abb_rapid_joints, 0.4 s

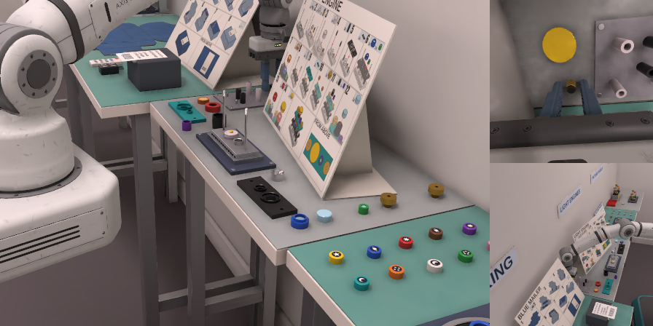R joints -20 69 44 0 67 -56, 761 250 22, 1 0 -100, -97 25 -1, 25. Torso joints 471. Base. Camera -191 -827 481, 57 70 -42, 78 -62 2
MoveAbsJ [-19.6,68.7,43.8,0.0,67.2,-55.8], vmax, fine, tool0;
g_MoveTo 24.9;
Set_torso [471.2];
Set_base [0.0,0.0,0.0];

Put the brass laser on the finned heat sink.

MoveAbsJ [-19.6,68.8,43.4,0.0,67.4,-55.8], vmax, fine, tool0;
g_MoveTo 10.2;
Set_base [-0.1,0.0,0.0];
